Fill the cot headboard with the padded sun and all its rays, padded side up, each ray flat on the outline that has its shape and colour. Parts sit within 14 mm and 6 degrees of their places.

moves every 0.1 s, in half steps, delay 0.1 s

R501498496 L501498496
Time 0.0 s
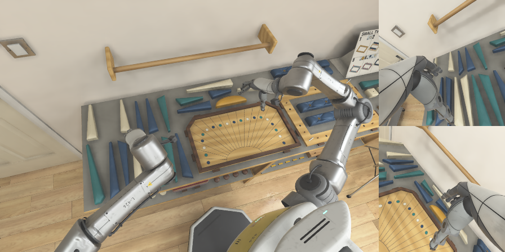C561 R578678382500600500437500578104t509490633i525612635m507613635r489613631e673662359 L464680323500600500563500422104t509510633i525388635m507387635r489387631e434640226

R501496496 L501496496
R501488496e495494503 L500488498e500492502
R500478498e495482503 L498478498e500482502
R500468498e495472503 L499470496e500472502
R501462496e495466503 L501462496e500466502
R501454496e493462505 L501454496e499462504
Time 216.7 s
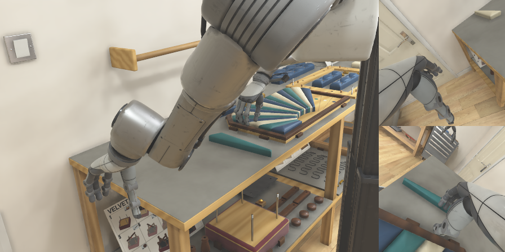C522 R548629565494600496427493432046t514520634i525582635m506583635r488582631e655564585 L454610412500600500578500437104t509510633i525388635m506387635r489387631e518508341

R438500430505482494500e413566495
R456500450504486495500
R470500466502492497500
R488500483500496500500
hold
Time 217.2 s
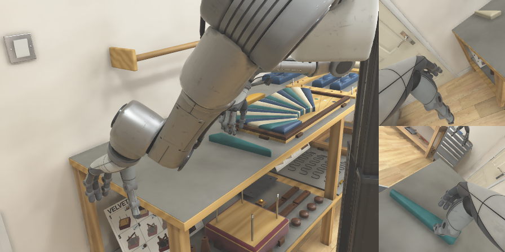C522 R534630551500600501436500423046t514520634i525582635m506583635r488582631e634580584 L454610412500600500578500437104t509510633i525388635m506387635r489387631e519508341

hold
hold
hold
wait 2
R503500502
hold
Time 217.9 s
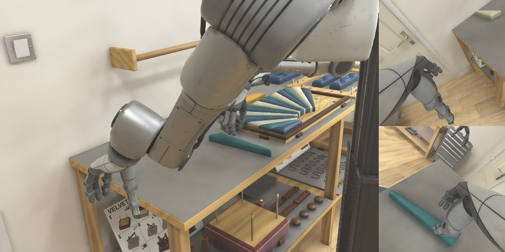C522 R534630551499600500437500423046t514520634i525582635m506583635r488582631e634580584 L454610412500600500578500437104t509510633i525388635m506387635r489387631e519508341

hold
hold
R502512504m500499500
R502526504500500497500t500501500i500499500m500498500r500499500
R502538504i500500501m500499500r500497500
R502546504500498500500t500506499i499498500m500499499r500495500
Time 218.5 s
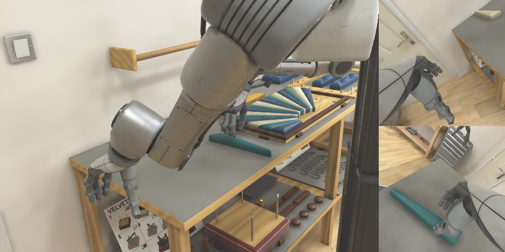C522 R534633551500600500437500423045t514520634i525582635m506582635r488582631e634580584 L454610412500600500578500437104t509510633i525388635m506387635r489387631e519508341

R502544504t500501500i500499500m500498500r500500501
R502534501t500503500i500496500m500495500r500498500
R503520500t500502500i500496500r500496500e500506487
R503508500t500503500i500495500m500495500r500495500
Rt500503500i500495500m500495500r500495500
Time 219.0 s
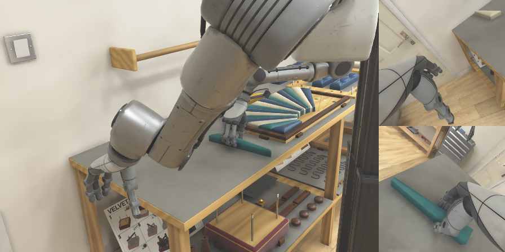C522 R534643551500600500437500422037t514524634i525578635m506577635r489577631e633581582 L454610412500600500578500437104t509510633i525388635m506387635r489387631e519508341

R502500501t500503501i500495500m500495500r500495500
Rt500498500i500495500m501500500r500495500
Rt500502500i500499500m500499500r500499500
Rt501511498i499496499m500498499r500499500
Rt502519496i499494498m500495498r500498499
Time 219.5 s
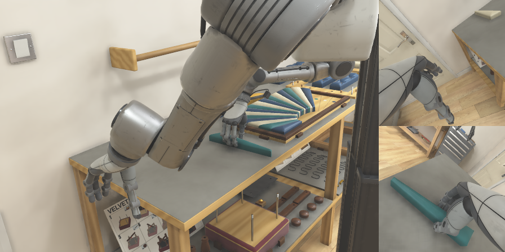C522 R534643551500600500437500422034t514523634i525572636m507574635r489572632e633581582 L454610412500600500578500437104t509510633i525388635m506387635r489387631e519508341

R502498501t502520495i499492497m500495498
R502484501t502520495i499490497m500493498
R503466502t501519495
R507446508500502500500t501519495
R512436520499506502500t501519495
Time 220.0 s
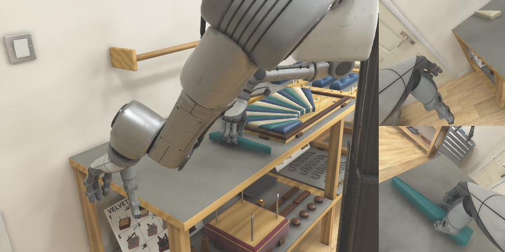C522 R534639551500600500437500422030t515526634i524572635m507573635r488572631e633581583 L454610412500600500578500437104t509510633i525388635m506387635r489387631e519508341

R529448556496516505500t501519495e549462518
R548470594494526508500t501519495e578442514
R561486617493530509500t501519495e589428510
R566494623494532511500t501519495
R568498620495534509500t501519495
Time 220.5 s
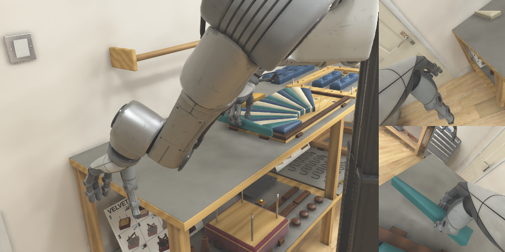C522 R543628569495600496425494434030t515526634i524572635m507572635r488572631e648569587 L454610412500600500578500437104t509510633i525388635m506387635r489387631e519508341

R572498618497534510500t501519495e569430496
R577496615497532510500t501519495e564434487
R584496610499532512500t501519495e558438482
R590498602500530510500t501519495e550446476
R598500598500530510500t501519495e544460466
